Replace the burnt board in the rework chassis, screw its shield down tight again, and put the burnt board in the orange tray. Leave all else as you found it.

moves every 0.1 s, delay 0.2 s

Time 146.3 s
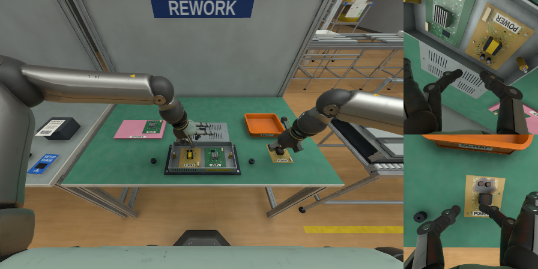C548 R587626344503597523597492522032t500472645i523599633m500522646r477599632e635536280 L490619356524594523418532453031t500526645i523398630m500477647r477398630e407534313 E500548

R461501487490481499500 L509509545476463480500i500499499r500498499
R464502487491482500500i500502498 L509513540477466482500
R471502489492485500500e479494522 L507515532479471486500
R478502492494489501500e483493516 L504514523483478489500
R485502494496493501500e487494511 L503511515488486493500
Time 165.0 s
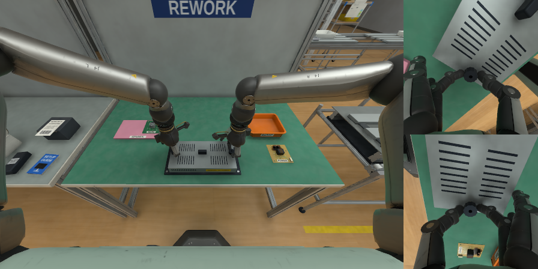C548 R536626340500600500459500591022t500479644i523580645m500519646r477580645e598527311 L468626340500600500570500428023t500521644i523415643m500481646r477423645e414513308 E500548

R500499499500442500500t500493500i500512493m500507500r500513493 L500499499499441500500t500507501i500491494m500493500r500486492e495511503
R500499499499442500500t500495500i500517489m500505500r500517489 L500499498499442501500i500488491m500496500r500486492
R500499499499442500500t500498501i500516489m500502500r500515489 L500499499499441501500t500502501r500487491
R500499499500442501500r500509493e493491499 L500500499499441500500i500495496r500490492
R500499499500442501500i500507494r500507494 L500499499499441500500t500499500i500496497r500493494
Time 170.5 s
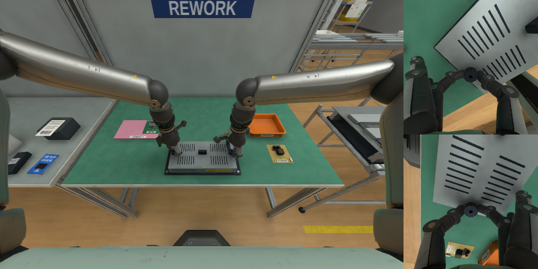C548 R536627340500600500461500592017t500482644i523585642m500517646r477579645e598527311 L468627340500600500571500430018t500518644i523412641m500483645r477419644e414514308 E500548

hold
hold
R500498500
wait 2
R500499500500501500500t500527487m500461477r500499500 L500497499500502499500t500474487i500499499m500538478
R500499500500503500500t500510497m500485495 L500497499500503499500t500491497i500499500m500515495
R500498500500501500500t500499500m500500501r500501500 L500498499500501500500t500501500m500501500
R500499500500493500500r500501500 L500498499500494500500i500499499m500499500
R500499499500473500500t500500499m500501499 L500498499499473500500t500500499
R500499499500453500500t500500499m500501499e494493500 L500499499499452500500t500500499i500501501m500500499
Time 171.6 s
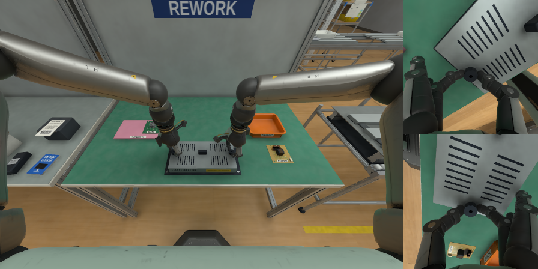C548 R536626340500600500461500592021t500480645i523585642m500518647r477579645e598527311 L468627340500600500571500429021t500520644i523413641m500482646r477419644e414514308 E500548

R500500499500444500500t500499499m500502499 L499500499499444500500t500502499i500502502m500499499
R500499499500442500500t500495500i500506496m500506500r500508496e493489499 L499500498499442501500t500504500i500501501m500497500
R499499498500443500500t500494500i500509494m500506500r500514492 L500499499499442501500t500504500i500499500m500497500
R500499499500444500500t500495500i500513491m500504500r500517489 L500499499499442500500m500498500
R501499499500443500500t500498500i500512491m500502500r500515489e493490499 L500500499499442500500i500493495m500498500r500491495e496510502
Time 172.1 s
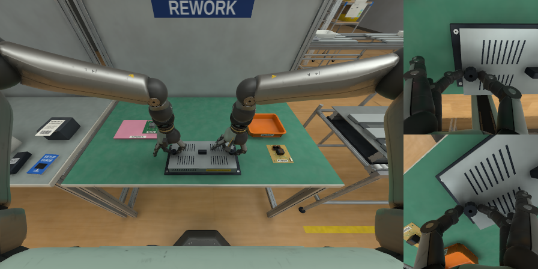C548 R536626340500600500403500525027t500477644i523587641m500522646r477582643e596522310 L468626340500600500599500514026t500523644i523414642m500479646r477419644e410520309 E500548

R500499499500443500500i500508494r500511491 L500499499499442501500t500501501i500494496r500487492
R500499498500443500500i500505495r500507494 L500499499499442501500t500501501i500488491m500498501r500484489
R500499499500442500500i500503497r500504497e493490499 L500499499499441501500t500501501i500492494r500487490
R500499499500442500500e497497500 L500500499499441501500r500491493
R500499499500442500500i500502498r500501499 L500499499500442500500t500501500i500496497r500494495
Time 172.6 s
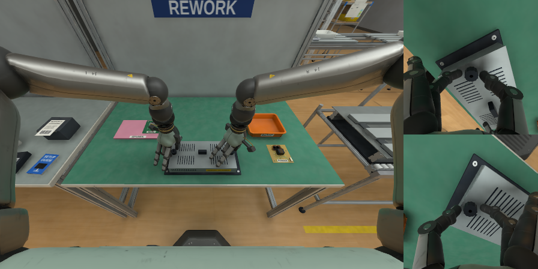C548 R536626340500600500441500419034t500473644i523600631m500525646r477601630e593516309 L468626340500600499521501598032t500526645i523405636m500476646r477404634e407526310 E500548

R501500499500443500500e499500501 L501499499500442500500i500496497e501500500
R501499499500443500500e500502501 L500499499499442500500i500496497e504495501
R501499498500443500500 L501499499499443500500i500496496r500498498
R500499499500443500500e500502501 L501500499499443500500i500496496e501502501
R499499500500442500500 L499499499498441500500e503496500
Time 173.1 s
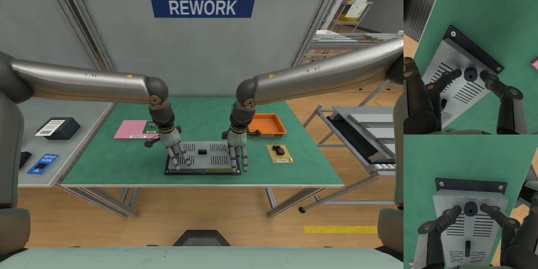C548 R536626340500600500535500406034t500473644i523602629m500525646r477602629e593516309 L468626340500600500429500571034t500527645i523401633m500475647r477400631e406528311 E500548

R500500499500443500500e500502501 L500499499499442500500
R500499499500444500500 L500499499499443501500e501504502
R500500499500443500500e498499500 L500499499499442501500e502500501
R500499500500443500500e503504501 L500499500499442500500
R501499499499442500500 L500500499499446500500t500499500m500502500r500498498e500502501
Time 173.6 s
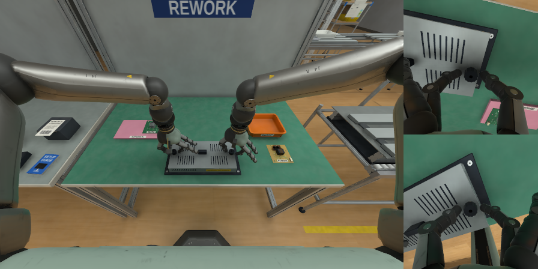C548 R536626340500600500599500488034t500473644i523602629m500525646r477602629e592515309 L469626340500600500405500468034t500527645i523398629m500475647r477399631e407528311 E500548

R500499500500443500500 L499499499500468500500t500495500m500505500
R499499499500447500500m500499500 L500499499500492500500t500492500m500509500
R500499498500469500500t500504500m500496500 L500499498500503500500t500489500m500505500
R500499499500492500500t500508500m500492500 L500499499500505500500t500495500m500505500
R501500499500503500500t500511500m500490500 L500499499500505500500t500500499m500503499
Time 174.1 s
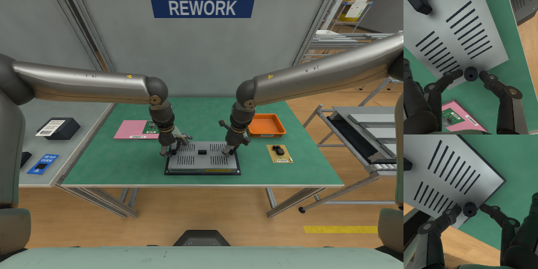C548 R536626340500600500561500579032t500474644i523602629m500524646r477602629e591513308 L469626340500600500439500421023t500521645i523398629m500481647r477400632e407528311 E500548

R500499499500505500500t500504499i500499501m500494498r500500501 L500499499500504500500t500488495i500503503m500523490r500499499
R500499499500505500500t500514494i500497503m500478490r500498502 L500500499500503500500t500474487i500505504m500540476r500502502
R500499499500508500500t500527486i500495504m500461476r500495504 L500500499500505500500t500465480i500506505m500550463r500505504
R500499499500527500500t500533481i500494505m500454468r500494505 L500499499501525500500i500506505m500548465r500507505e504494500
R500499499501547500500i500494505r500494505 L500499499501546500500i500506505r500507505
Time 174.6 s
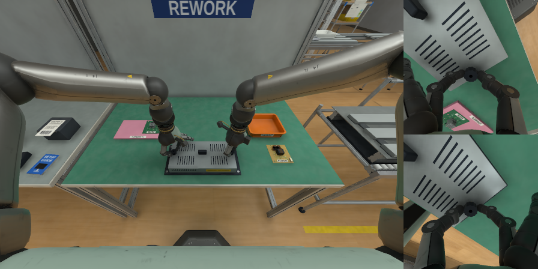C548 R536627340500600500566500575020t500480644i523601630m500517645r477602630e591514308 L469627340500600499433500425018t500519644i523401632m500483646r477402633e407528311 E500548

R500498499501555500500t500533482i500494505m500455469r500494505 L501498499501555500500i500507505r500507505
R500498499500557500500i500493505r500494505 L501498499501557499500i500507505r500507504e507490499
R500498499500558500500i500493504r500493505 L500499498501558499500i500507504r500507504
R500498499501557500500i500493504m500454468r500493504e504510502 L500499498501557500500i500507504
R500498499501558500500i500493504r500494504 L501499498501558500500i500507504r500506503e508488499
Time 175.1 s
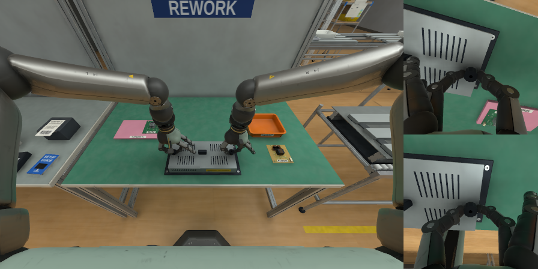C548 R536626340500600500600500493017t500481643i523592638m500517645r477593637e595520310 L469626340500600500400500505017t500519644i523410639m500483646r477412640e409522310 E500548

R500498499500558500500i500493504r500494504 L501498498501558500500i500507504
R500498499500557500500i500493504r500493504 L500499498501558500500i500506503r500505502
R500498499500557500500i500493504r500496502e503509502 L500499498501558499500r500504502e507489498
R500499498501558500500 L500499498501558499500e504496500
R500498498501558500500r500499500 L500499498501558500500i500502501r500502501
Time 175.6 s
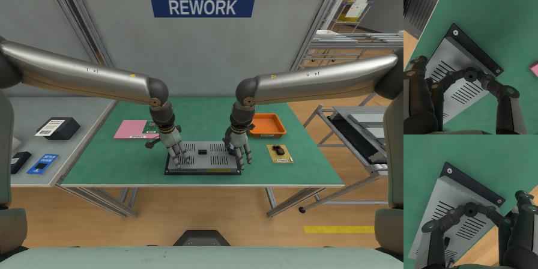C548 R536626339500600500540500409017t500481643i523582643m500517645r477583643e598526310 L468626340500600500459500591017t500519644i523419644m500483646r477420644e412516308 E500548

R500498499500558500500e499500501 L500499498501558500500e501502501
R500498499500557500500r500497501 L500499498501558500500e498503501
R500498499500558499500e499501501 L500499498501558499500
R500498499500558500500r500497501e497497500 L500499498501558499500e500502501
R500498499501557500500 L500499498501558499500
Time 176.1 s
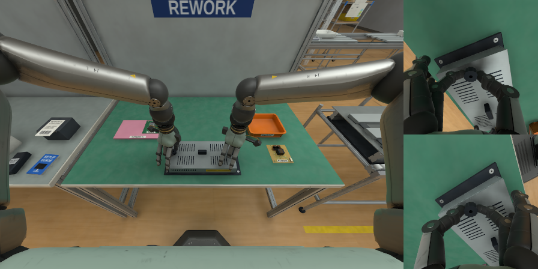C548 R536627339500600500437500422017t500481643i523578645m500517645r477580644e598527311 L468627340500600500563500578017t500519644i523422645m500483646r477422645e413515308 E500548

R500499499501557500500e500505501 L500499498501558499500e501501501
R500498499500558500500e497498501 L500499498502558500500e499503501
R500498499500557500500e496498501 L500499499502557499500
R500499499500557499500 L500499499501557499500e499503501
R500498499500554500500e497499501 L500499499501553499500
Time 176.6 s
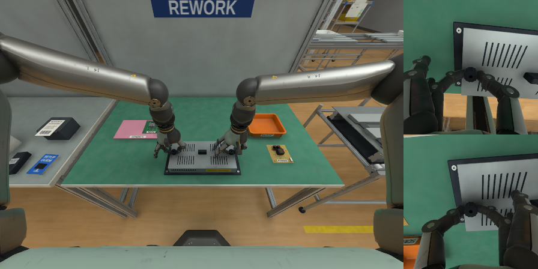C548 R536627340500600500405500530017t500481643i523578645m500517645r477578645e598527311 L468627340500600500595500469017t500519644i523422645m500483646r477422645e413515308 E500548

R500498499500533500500 L500499499500533499500
R500498499501511500500 L500498498500512500500
hold
hold
R500498499500502499500t500525488m500463479 L500499499500501500500t500474488m500539477
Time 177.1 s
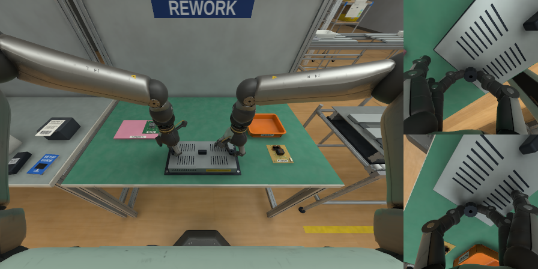C548 R536627340499600500432499574017t500481643i523578645m500517645r477578645e598527310 L468627340500600500567500426017t500518644i523422645m500483646r477422645e413515308 E500548

R500498499500503499500t500509497m500486495 L500499499500503499500t500491497m500515495
R500499499500501500500t500499500m500499500 L500499499500501499500t500501500m500500501
R500499499499494500500m500501500e498497500 L499499499500493500500
R500499499499474500500 L499499499499473500500t500500499m500500499
R500499499500454500500t500500499e493492500 L500499499499452500500t500500499m500500499
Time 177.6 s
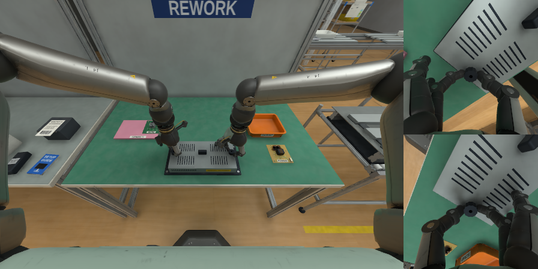C548 R536626340500600500431500573022t500479644i523578645m500519646r477578645e598526311 L468626340500600501569500427022t500521644i523422645m500481647r477422645e413515308 E500548

R499499499500446500500t500498499m500501499 L500499499499444500500t500502500m500498499
R499499498500444500500t500497499m500502499e494490499 L500499499499441500500t500505500i500492496m500494499r500492496
R500499499500444500500t500497500 L499499499499441501500t500507501i500486492m500494500r500485491
R500499499500445500500e494490499 L500499498499442501500i500486492r500483490
R500499499500444500500i500509495m500502501r500509495 L500500499499441500500t500502501i500487491m500498501r500484490
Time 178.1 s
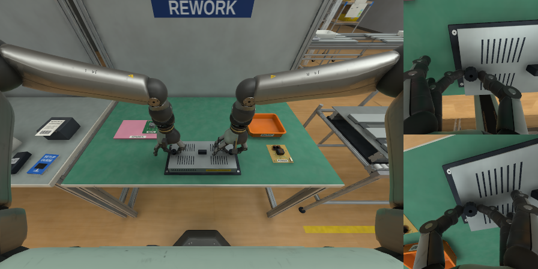C548 R536626340500600500400500495025t500477643i523578645m500520645r477578645e595521310 L468626340500600500600500509028t500524644i523419644m500478646r477419644e409521310 E500548

R500499498500445500500t500498501i500514492m500503501r500516491e493490499 L500500499499442500500i500488491r500488492
R500499499500445500500i500514492r500517491 L500499499499442501500i500490492r500492494
R501499499500445500500t500498501i500513491m500502501r500512492e498499500 L500499499499442501500e500508503
R501500499500444500500i500512491r500510492 L501499499499441500500
R501500499500444500500i500510492m500501501r500507494 L501499499499441500500r500499499e502501501
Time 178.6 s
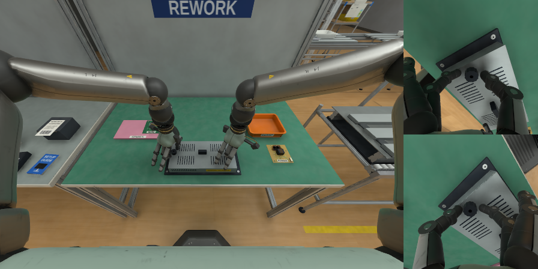C548 R536626340500600500465500406031t500475644i523592637m500524646r477595636e593516309 L468627340500600500526501597034t500527645i523399631m500475647r477399630e407527311 E500548

R500499499500444500500r500507495e500502501 L500499499499441501500i500499499e503497501
R500499498500444500500 L500499499499442501500
R501500499500444500500e501504501 L501500499499441500500e502499501
R500499500500444500500 L500500499499441500500
R500499499500445500500e498499500 L500498499499442501500e500504501
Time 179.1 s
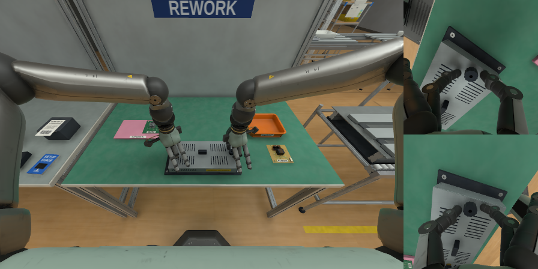C548 R536626340500600500557500418033t500474644i523602630m500525647r477603629e593516309 L469627340500600500432500573034t500527645i523398629m500475647r477398629e407528311 E500548

R500498499500445500500e501504501 L499499499499442501500e502498500
R500499499500444500500 L500499499499442500500e502497500
R500500500500444500500e499501502 L500499500499441500500
R500499499500445500500e500503502 L500499500499442500500e502500501
R500499499499449500500t500501501m500498500 L499500499499442501500e503499501
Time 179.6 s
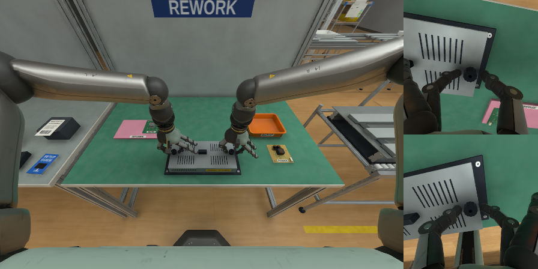C548 R536626340500600500600500510033t500474644i523602630m500525647r477603629e593516309 L469626340500600500404500471034t500527645i523398629m500475647r477398629e406528311 E500548

R500499499500469500500t500504501m500494500 L500499499499441501500
R500499499500493500500t500508501m500491500 L500499499500446500500t500498500m500502500e497509501
R500499499500503500500m500494500 L499499499500469500500t500494500m500506500
R500499499500505500500t500506500m500494500 L500499499500492500500t500491500m500509500
R501500499500505500500t500507497m500490496 L501499499500503500500t500497500m500505500
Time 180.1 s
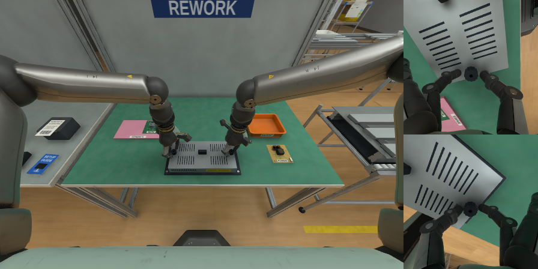C548 R536626340500600500579500561022t500479646i523602630m500519647r477603629e593515309 L468626340500600500478500403031t500525645i523398629m500476647r477398629e406529311 E500548

R501500499500505500500t500520491i500496504m500470485r500497503 L501500499500505500500t500490497i500502502m500515495r500502502
Rt500531482i500494505m500456470r500494505 L500500499500505500500t500479490i500504503m500531484r500504504
R500499499500505500500t500533481i500494505m500455468r500494505 L500499499500508500500t500467482i500506505m500545469r500506505
R500499499500525500500t500534480i500494505m500453466r500494505 L501499498501527500500t500466480i500506505m500546466r500507506
R501498499501546500500i500494505r500494505 L502498498501547499500t500468483i500506505m500544470r500506505e505492500
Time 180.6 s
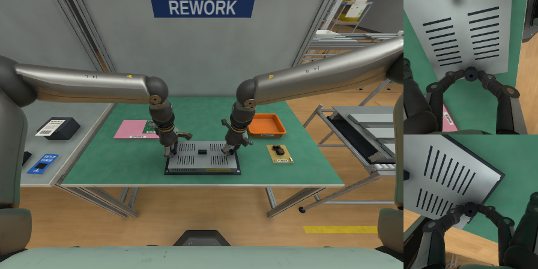C548 R536626340500600500584500554017t500481644i523597634m500516646r477598633e593516309 L468627340500600500469500405018t500519644i523401632m500483646r477401632e406529311 E500548

R501498499501556500500i500493505m500452465r500494505 L502498498501557499500t500474488i500506505m500538478r500506505
R501499499500558500500r500494505 L502498498501559500500t500472486i500507504m500542474r500507505
R501498499500558500500e504510502 L502498497501559500500t500469483i500507504m500545469e507489500
R501498499501557500500i500496502r500497502 L501498497501558500500t500467481i500507504m500547466
R500498498501557500500i500495503 L501498496501558500500i500507504r500502501
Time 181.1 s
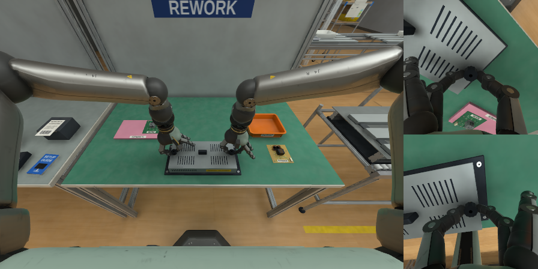C548 R536627339500600500595500469017t500482644i523589639m500516646r477591639e596522310 L469627340500600500407500464018t500518644i523409638m500483646r477409639e408525310 E500548

R500498498500558500500 L501498496500558500500i500507504r500502501e507489499
R500498499500558500500i500495503e502509502 L500498496500559500500i500507503r500502501e508487498
R500498498500557500500 L500498496501558500500i500506503r500503502e507487498
R500498498501557500500e500504502 L499499496501558500500e507489498
R500498498501557499500e498498501 L499499496501558500500e508490499
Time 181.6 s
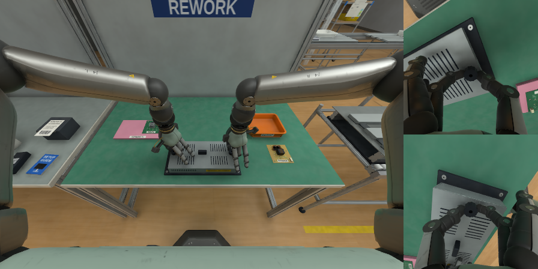C548 R536626339500600499506499400017t500482644i523583643m500516646r477587641e598527310 L469627340500600500433500575017t500518644i523420644m500483645r477413641e411518309 E500548

R500498499500557500500 L498498497501557500500e503498500
R500498499500557500500e500503501 L498498497501557500500
R500498499500557500500e497497500 L498498498501557500500e500501501
R500498499500557499500 L498498498501558500500e499505502
R500498499500558499500e498501501 L497498499501558500500
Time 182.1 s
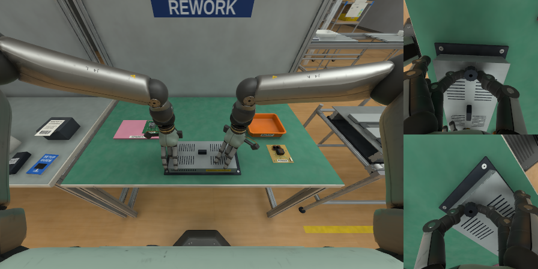C548 R536627339500600500420500440017t500482644i523582644m500517646r477587641e598527310 L469627340500600500525500597017t500518644i523422645m500483645r477415642e412516308 E500548

R500498499501558500500e498497500 L497498499502558500500e500500500
R500498499501558500500 L498498500502558500500
R500498499500557500500e500504501 L498498500501558499500e499502501
R500498499500556500500e497497500 L499498501501557499500e498503500
R500498499500553499500 L499498501501554499500
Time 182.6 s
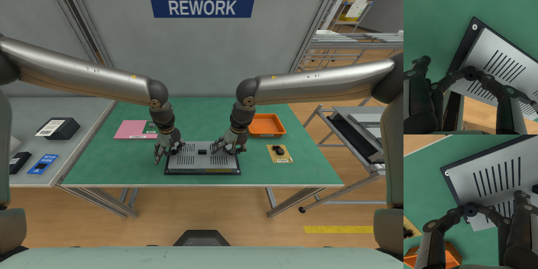C548 R536627340499600500415499553017t500482644i523582644m500517646r477587641e598528311 L468627339500600499599501511017t500518644i523422645m500483645r477415642e412516309 E500548

R500498499500534499500 L500498501502534499500
R500498499500512500500 L500498501501512500500
hold
hold
hold
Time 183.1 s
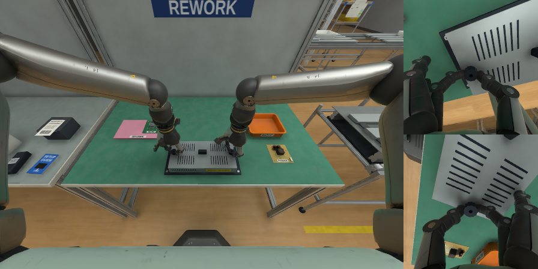C548 R536627340500600500452500588017t500482644i523582644m500517646r477587641e599528311 L468627340499600500591501460017t500518644i523422645m500484645r477415642e413515309 E500548

hold
hold
R500497499
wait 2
R500497499500522500500e499500501 L501498501501514499500e497504501
R500497500500540500500 L501498501501527499500e496507502
R500497500500529500500 L501498501501520499500
R500497499500510500500
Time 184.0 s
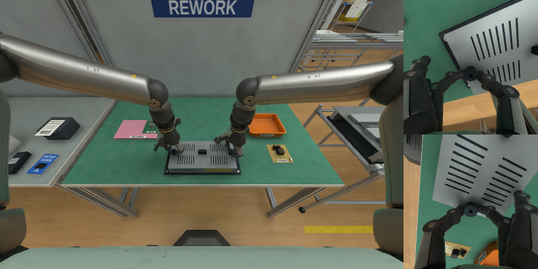C548 R536627340500600500472500596017t500482644i523582644m500517646r477587641e599529311 L468627340499600500585500447017t500518644i523422645m500483645r477415642e412516309 E500548

hold
L501498501500501500500
hold
hold
hold
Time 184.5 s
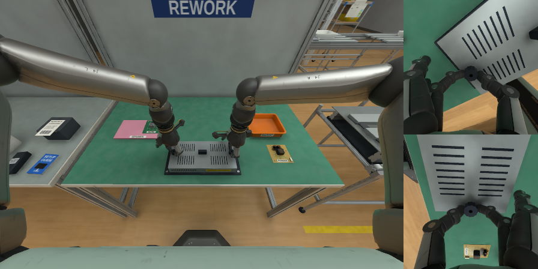C548 R536627340500600500488500599017t500482644i523582644m500517646r477587641e599529311 L468627340499600500578500438017t500518644i523422645m500483645r477415642e412517309 E500548

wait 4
R501496500500509500500
R501496500500517500500
R500497499500513500500
hold
hold
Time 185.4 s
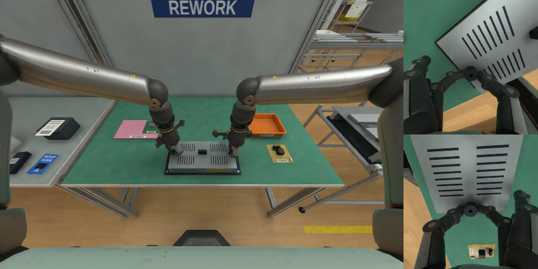C548 R536627340500600500503500600017t500482644i523582644m500517646r477587641e600530311 L468627340499600500578500438017t500518644i523422645m500483645r477415642e412517309 E500548

Rt500526487m500461476r500501499 Lt500474488m500538478r500499499
Rt500509497m500485495r500501500 Lt500491497m500514495r500499500
Rt500499500m500500501 Lt500501500m500500501r500499500
Rm500501500r500501499 Lm500499500
Rt500500499 Lt500500499r500501501
Rt500500499m500500499 Lt500500499m500500499
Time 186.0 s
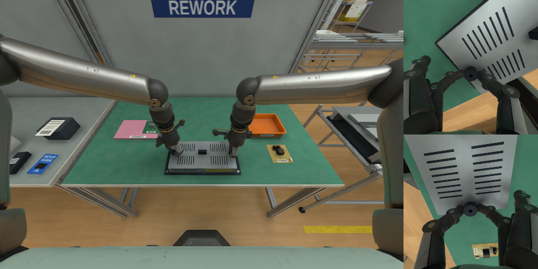C548 R536626340500600500504500600022t500479645i523582644m500519647r477587641e600530311 L468627340499600500578500437022t500521644i523422645m500481647r477414642e412516309 E500548

Rt500498499m500502499 Lt500502499m500499499
Rt500494500i500507496m500506500r500506497 L500499499t500505500i500492496m500495500r500495497
Rt500493500i500512493m500507500r500511493 Lt500507500i500484491m500493500r500494496
R500499499t500495500i500512492m500505500r500512491 Lt500505501i500483490m500495501r500488492
Rt500498500i500510493r500511492 Lt500502501i500484490r500491494
Ri500508494r500507494 Li500490492r500493495
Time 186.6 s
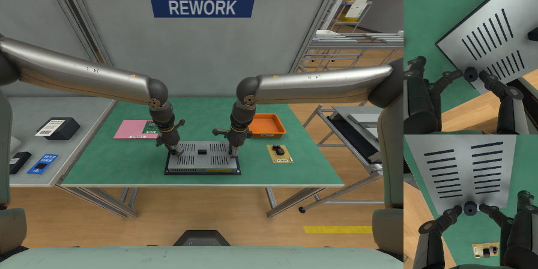C548 R536626340500600500504500600034t500473644i523591638m500525647r477595636e599530311 L468627340500600500578500437034t500527644i523410638m500475646r477410639e412516309 E500548

R500498499i500508493 Li500493494r500493494
R500494499r500503498 L500496499i500496496r500496497
R501489499i500504496 L500493499r500496497
R505484499501497500500e502484494 L499489498i500498499r500496496
R510481499503493500500t500498500i500504496m500503500e505476489 L499486498501499500500r500497497
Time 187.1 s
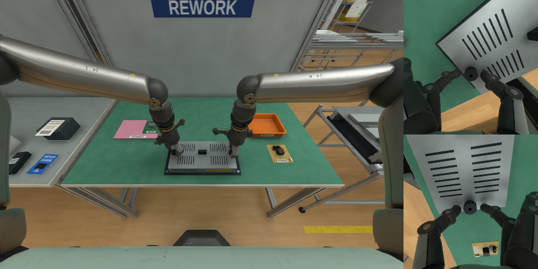C548 R536624340500600500504500600035t500473644i523598633m500526646r477603629e600529310 L468625340500600500578500437035t500527645i523399630m500474647r477401632e412516308 E500548

R520481500506486500500t500496500m500504500r500501499e516480483 L497483497503498500500r500496497
R531484500508479499500m500504500r500502498 L494480497505497500500t500502500m500498500r500497498
R541491500510472498500 L492479496507495499500t500506500m500495500r500496496
R549498501513467496500 L490478495509493499500t500509500m500491500r500499499
R552501501514465494500i500506494 L487479494512492499500t500511500m500489500r500498498
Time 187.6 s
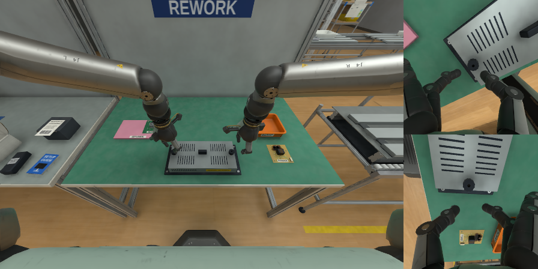C548 R553616341499599515465485593043t500469644i523598633m500530646r477601631e612521299 L465615339500600509582505443040t500529645i523397629m500472647r477399631e407511303 E500548

R552501501514464493500e546514454 L484481494514491499500t500512500m500488500
R552501501515464490500 L482482493514491498500t500511500m500490500
R551503501515465488500i500504496e542534446 L483483493514491497500
R548507501514468487500e537542444 L484485494513491497500
R547512501514470486500 L485486494512492498500
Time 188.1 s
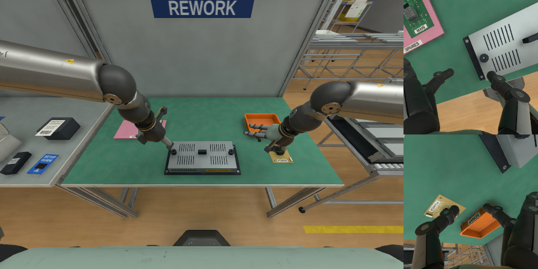C548 R578617343496592538417476551043t500469644i523599632m500530646r477601631e638532273 L457606337501595532590514458066t500542645i523397629m500459647r477399631e394507292 E500548

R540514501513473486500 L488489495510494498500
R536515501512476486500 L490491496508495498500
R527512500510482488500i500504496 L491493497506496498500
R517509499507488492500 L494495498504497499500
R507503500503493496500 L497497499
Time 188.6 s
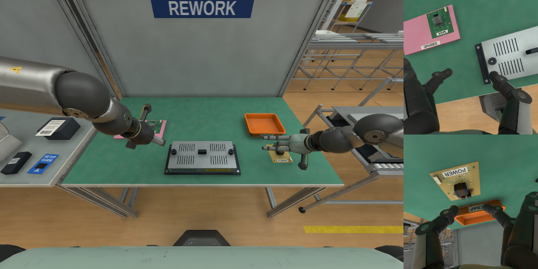C548 R599624345495582556400492503043t500469644i523598633m500530646r477601631e648551246 L451600335500587549594516471069t500544645i523397629m500458647r477399631e386506285 E500548

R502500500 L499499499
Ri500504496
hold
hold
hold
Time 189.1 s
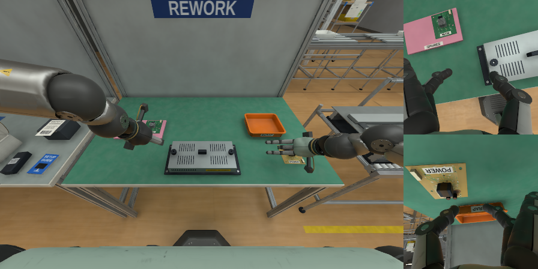C548 R602625345494581558400496497043t500469644i523598633m500530646r477601631e648553242 L451599335500587550595516472069t500544645i523397629m500458647r477399631e386506284 E500548

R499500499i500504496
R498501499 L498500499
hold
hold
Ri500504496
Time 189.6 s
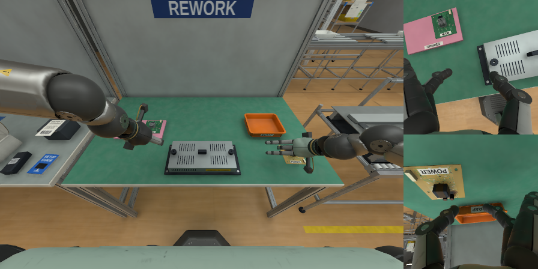C548 R601625345494581558400496497043t500469644i523598634m500530646r477601631e648553243 L450599335500587550595516472069t500544645i523397629m500458647r477399631e386506284 E500548

hold
R501499499
R505500499
R511500498501501500500
R518501497501502500500i500504496
R522502497500502500500
R523503497
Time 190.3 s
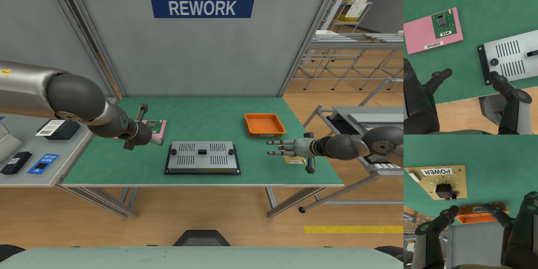C548 R605626345495581559400496498043t500469644i523597634m500530646r477601631e648555239 L450599335500587550595516472069t500544645i523397629m500458647r477399631e386506284 E500548

R521503497500502500500
R515501497i500504497
R510502498
R504507502
R500512505i500504496
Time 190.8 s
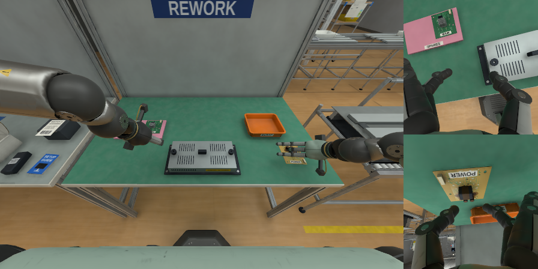C548 R616627344496581559400495500043t500469644i523598634m500530646r477601631e648557233 L450599335500587550595516472069t500544645i523397629m500458647r477399631e386506284 E500548

R499516506i500504497
R499517504
R499512502
R499507499t500502500m500497500r500502498
R500503499t500506500m500494500
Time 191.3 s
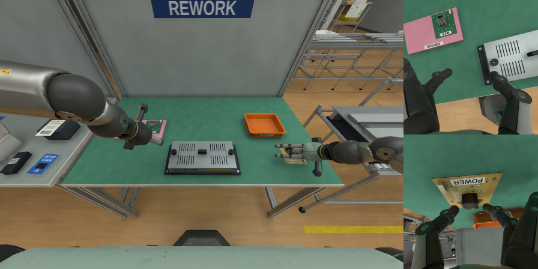C548 R617635346496581559400495500043t500469644i523602630m500530646r477601631e648555238 L450599335500587550595516472069t500544645i523397629m500458647r477399631e386506284 E500548

R500502499t500509500m500491500
Rt500511500m500489500
Rt500502500m500496499r500502498
Rt500512496i500496503m500480493r500500499
R499496499500499501500t500524489i500494505m500463480r500498502
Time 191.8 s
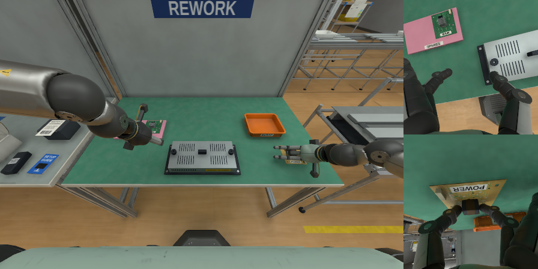C548 R617638346496581559400495500027t500477645i523603629m500521647r477600631e648555238 L450599335500587550595516472069t500544645i523397629m500458647r477399631e386506284 E500548

R499491499t500535481i500494505m500452467r500495504
R499484499i500494505m500454469r500494504
R499476499t500535482i500494505m500453468r500494504
R499472500t500534482i500493505r500493504
R499477499i500493504r500493504
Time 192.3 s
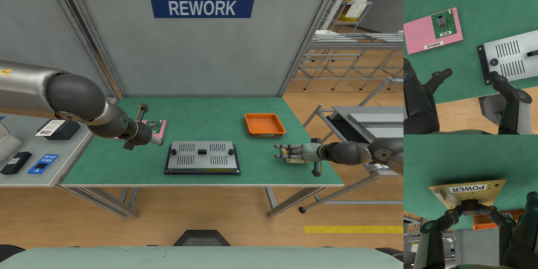C548 R617631346495581559400494500022t500479643i523595635m500519645r477592637e648556236 L450599335500587550595516472069t500544645i523397629m500458647r477399631e386506284 E500548

R499486499i500493504r500493504
R499493500i500493504r500493504
Ri500493504r500493504
Ri500493504r500493503
hold
